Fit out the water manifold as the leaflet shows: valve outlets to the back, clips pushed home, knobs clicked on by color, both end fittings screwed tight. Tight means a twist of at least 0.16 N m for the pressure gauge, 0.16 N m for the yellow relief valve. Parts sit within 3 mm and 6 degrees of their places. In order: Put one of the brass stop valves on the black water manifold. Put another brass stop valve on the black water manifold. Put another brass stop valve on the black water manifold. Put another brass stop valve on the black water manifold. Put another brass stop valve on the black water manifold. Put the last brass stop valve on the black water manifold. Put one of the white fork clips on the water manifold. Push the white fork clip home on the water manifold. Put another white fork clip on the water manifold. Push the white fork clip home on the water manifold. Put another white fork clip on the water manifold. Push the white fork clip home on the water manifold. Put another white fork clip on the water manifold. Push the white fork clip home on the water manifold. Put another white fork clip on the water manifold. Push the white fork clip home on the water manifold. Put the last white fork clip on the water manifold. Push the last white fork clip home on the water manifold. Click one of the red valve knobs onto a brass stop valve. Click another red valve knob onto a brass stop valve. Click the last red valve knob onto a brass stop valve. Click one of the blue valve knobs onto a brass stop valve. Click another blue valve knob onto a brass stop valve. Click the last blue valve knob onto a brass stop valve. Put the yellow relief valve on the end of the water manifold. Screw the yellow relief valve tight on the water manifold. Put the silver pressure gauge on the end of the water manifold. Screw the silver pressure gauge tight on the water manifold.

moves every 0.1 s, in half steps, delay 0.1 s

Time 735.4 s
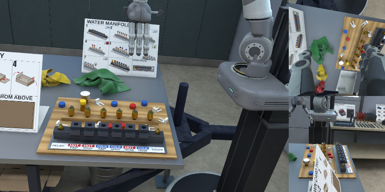C530 R500606549500600500515500401152t500408676i530590678m500590678r470590678e588497531

hold
Ri500503499r500503499
Ri500513494r500513494
Ri500520490r500520490
Ri500528483r500528483
Ri500522485r500522485
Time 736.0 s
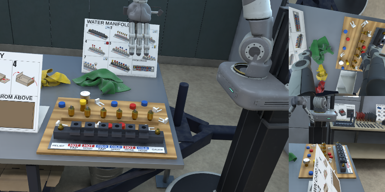C530 R500606549500600500515500401152t500408676i530606671m500590678r470606671e588497531

Ri500512491r500512491
Ri500506495r500506495
Ri500503497r500503497
Rt500501500m500499500
R504500492500506500500t500509500i500502498m500491500r500502498
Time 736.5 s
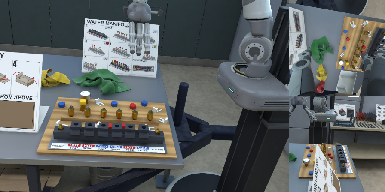C530 R500606549500600500515500401152t500407676i530622659m500590678r470622659e588497531

R509500480500514500500t500512500m500488500
R518508458497530500500t500511499m500489499
R529522433496548501500t500509499m500490499
R536546417496560501500t500508500m500489500
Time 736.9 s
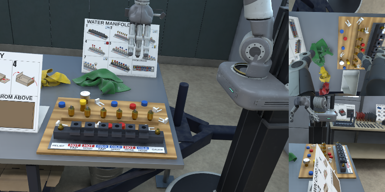C530 R503608543500600499497499400134t500420676i530622660m500577678r470622660e590496529

R539568410494564502500t500507500m500488500
R539580410494564502500t500507500m500488500
R538584416494562502500t500507500m500488500
R536586417494558502500t500507500m500488500
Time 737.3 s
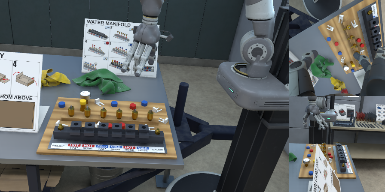C530 R511623523497600496450495413112t500428676i530622660m500563678r470622660e592495525

R534584421494556505500t500508500m500488500
R533582425495554507500t500509500m500488500
R530570435497546505500t500509500m500488500
R521550453497532502500t500510499m500488500
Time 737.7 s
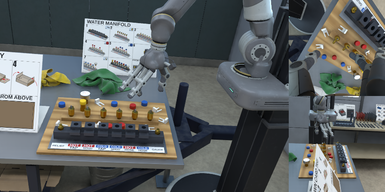C530 R519642506493600495419491442089t500436676i530622660m500548678r470622660e587496521

R510528471497520502500t500510500m500488500
R504512489t500510500m500488500
Rt500509500m500488500
Rt500511500m500495500
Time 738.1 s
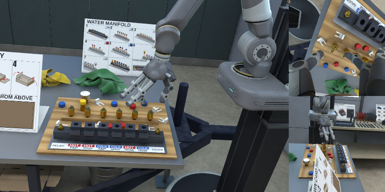C530 R521647501491599495412489453064t500447676i530622660m500534678r470622660e583498517

Rt500512500m500495500
Rt500512500
Rt500512500
Rt500512500
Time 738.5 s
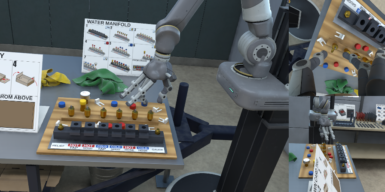C530 R521647501491599495413489453045t500459676i530622660m500528678r470622660e583498517

Rt500507498i500502498m500489497r500502498
Rt500503500i500503497m500501500r500503497
R502504499t500506498i500502498m500494498r500502498
R503516495502502499500t500502500i500505496m500505501r500505496
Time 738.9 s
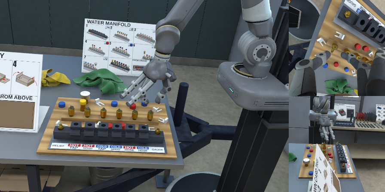C530 R521647501491599495413489453033t500468675i530621660m500524677r470621660e583498517

R503534495
R502556496t500500501i500503497r500503497
R501560502
R501546502
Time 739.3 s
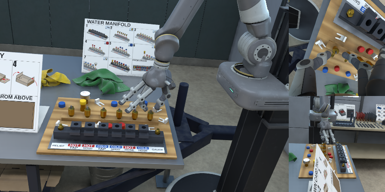C530 R521657500492600495412490453034t500470675i530625657m500527678r470625657e576501516

R502528499t500504500m500496500
R502514499t500505500
Rt500505500
Rt500505500m500496500
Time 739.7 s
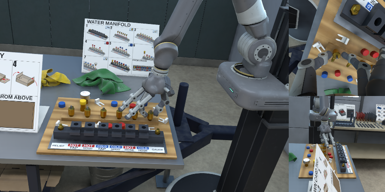C530 R521662500491600495412490453027t500473676i530625657m500524678r470625657e569504515

Rt500505500m500496500
Rt500505500
Rt500501499
Rt500505498i500496504m500491497r500496504
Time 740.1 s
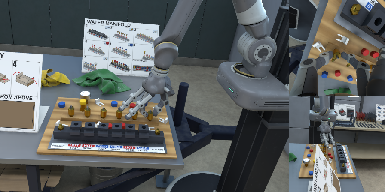C530 R521662500491599495412490453022t500477676i530625657m500522678r470625657e570504515

Rt500509496i500493506m500484494r500493506
R500492500t500511496i500493506m500483493r500493506
R500476500t500512496i500492506r500492506
R499450496i500492506m500484494r500492506
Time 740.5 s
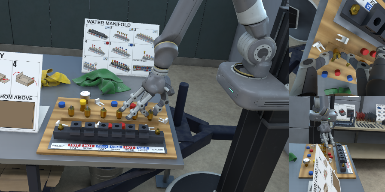C530 R521661500491599495412490453019t500477675i530618663m500520677r470618663e570504515

R496420485i500492506r500492506
R490416459i500492505r500492505
R481436425i500492505r500492505
R471462400i500493504r500493504
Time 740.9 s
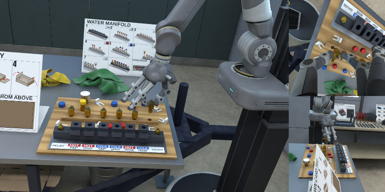C530 R520645494491599495412489454019t500478675i530608670m500520677r470608670e583498515

R470486388i500492504r500492504
R476502399
R485510430i500494503r500494503
R490512462i500494503r500494503
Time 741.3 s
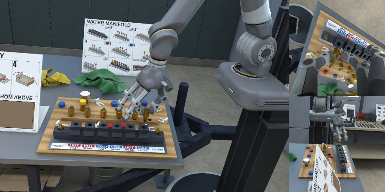C530 R514643471491600496412491453019t500478675i530600674m500520677r470600674e580500507

R494506487
hold
hold
hold
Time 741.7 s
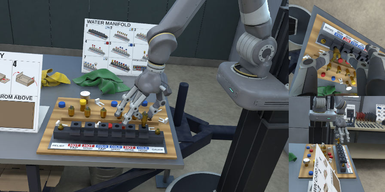C530 R513644468491600496412490453019t500478675i530595676m500520677r470595676e577502504

hold
R502502499
R503506500503498500500
R503510500
R502510499
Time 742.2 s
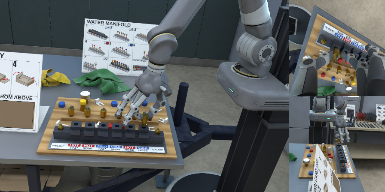C530 R514645468491600496412490453019t500478675i530595676m500520677r470595676e577502504

R500510500
R500510500
R500510500
R501510502
